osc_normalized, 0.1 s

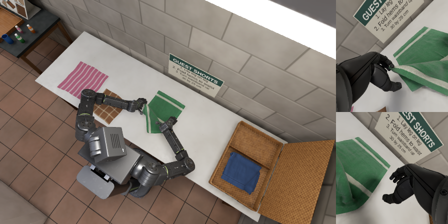R 482 -102 171, 0 0 -100, 100 0 0, 43, tips 12 12 104, 18 67 105, 3 68 105, -10 68 102, -23 70 92. L 483 161 173, 1 -1 -100, -100 0 -1, 44, tips 12 -11 105, 18 -68 105, 3 -67 105, -10 -68 102, -24 -69 92. Base. Camera 94 -281 1583, 30 16 -94, 54 -84 3

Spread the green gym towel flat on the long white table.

[0.000, 0.000, 0.000, 0.000, 0.000, 0.000, -0.07, 0.000, 0.000, 0.000, 0.000, 0.000, 0.000, 0.000, 0.000, 0.000, 0.000, 0.000, 0.000, 0.000, 0.000, 0.000, 0.000, 0.000, 0.000, 0.000, 0.000, 0.000, -0.10, 0.000, 0.000, 0.000, 0.000, 0.000, 0.000, 0.000, 0.000, 0.000, 0.000, 0.000, 0.000, 0.000, 0.000, 0.000, 0.000, 0.000, 0.000]
